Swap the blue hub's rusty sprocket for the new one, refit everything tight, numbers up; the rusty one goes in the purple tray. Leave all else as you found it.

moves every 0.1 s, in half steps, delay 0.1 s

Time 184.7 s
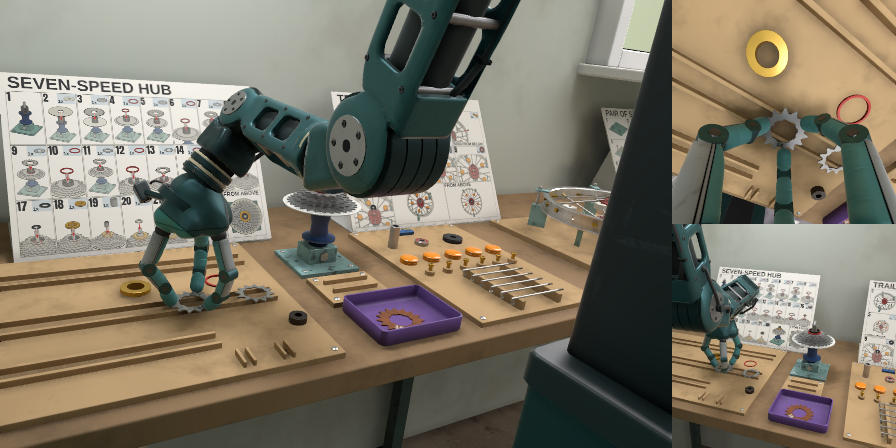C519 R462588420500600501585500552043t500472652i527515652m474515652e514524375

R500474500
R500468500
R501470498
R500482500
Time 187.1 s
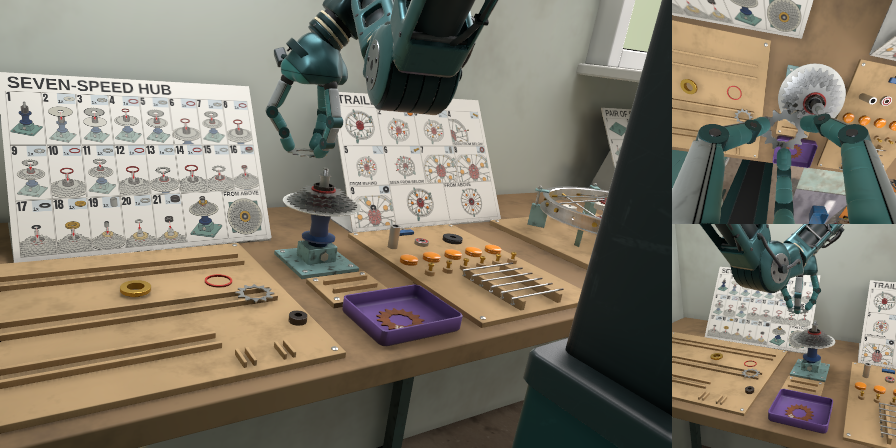C519 R496542466500600500598500518042t500472652i527515652m474515653e523507408

R526532536503488495500
R513546518506494494500
R504554505506498494500
R498546499504500493500
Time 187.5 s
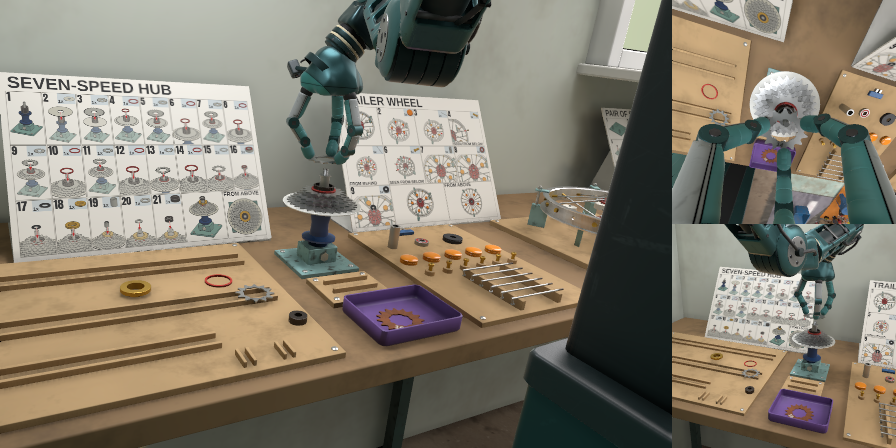C519 R503548475503600501596497526042t500472652i527515652m474515653e524501414

R498532499503500495500
R498516499
R500506500
hold
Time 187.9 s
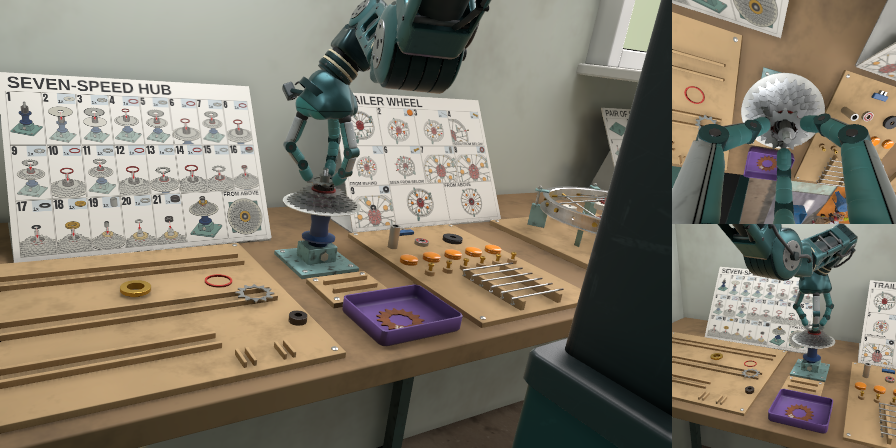C519 R502555475506600503596493526042t500472652i527515652m474515653e524503412

hold
R500504500
R499510502
R501510503
